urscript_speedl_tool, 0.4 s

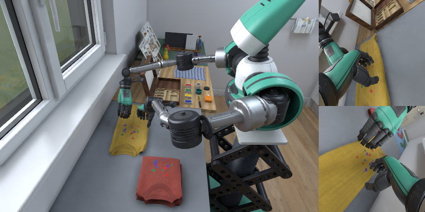R -163 708 977, -23 97 5, 28 12 -95, 48, tips 15 15 124, 21 78 126, 4 78 125, -13 79 121, -28 81 109. L -36 705 899, -11 99 1, 24 4 -97, 47, tips 15 -16 124, 21 -78 126, 4 -78 125, -13 -79 121, -28 -81 109. Base. Camera 783, 2 56 83, 100 -4 0

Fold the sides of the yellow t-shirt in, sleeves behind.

speedl(in_tool([-0.041, 0.032, 0.046, -0.08, -0.03, 0.39]), a=5) # right
rq_move(127) # right
set_thumb([0.000, 0.000, 0.000]) # right
set_index([0.000, 0.000, 0.000]) # right
set_middle([0.000, 0.000, 0.000]) # right
set_ring([0.000, 0.000, 0.000]) # right
set_little([0.000, 0.000, 0.000]) # right
speedl(in_tool([0.010, -0.056, 0.038, 0.00, 0.09, 0.33]), a=5) # left
rq_move(129) # left
set_thumb([0.000, 0.000, 0.000]) # left
set_index([0.000, 0.000, 0.000]) # left
set_middle([0.000, 0.000, 0.000]) # left
set_ring([0.000, 0.000, 0.000]) # left
set_little([0.000, 0.000, 0.000]) # left
set_base([0.000, 0.000, 0.000])
